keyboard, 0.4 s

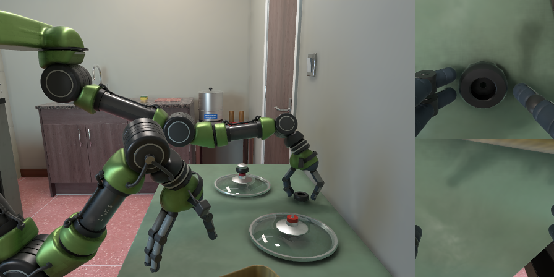R -52 353 542, 0 100 0, -77 0 -64, 126, tips 0 -75 145, 12 74 146, -12 74 146. L 310 420 942, 0 100 0, 85 0 -52, 58, tips 0 38 145, 12 -37 146, -12 -36 146. Base. Camera 447, 0 23 97, 100 1 0

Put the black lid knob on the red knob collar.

L> x6 thumb 0 -4 0 index 0 5 0 middle 0 5 0
